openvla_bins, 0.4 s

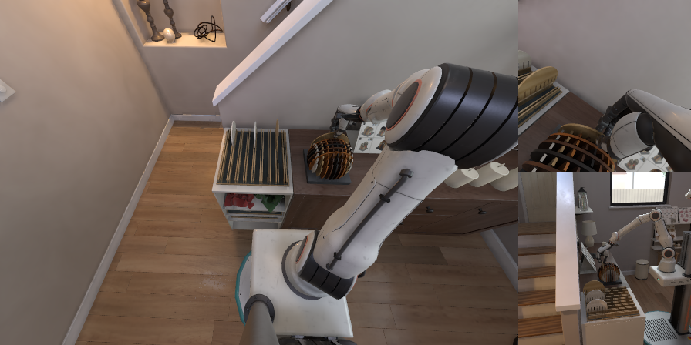R 374 -196 845, -1 50 86, 4 -86 50, 0, tips 21 56 176, 34 77 178, 9 78 177, -14 61 79, -31 60 72. Base. Camera 811, 0 -54 -84

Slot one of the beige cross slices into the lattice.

129 128 129 129 128 128 0 127 126 129 128 129 129 128 128 128 128 128 128 128 128 128 128 128 128
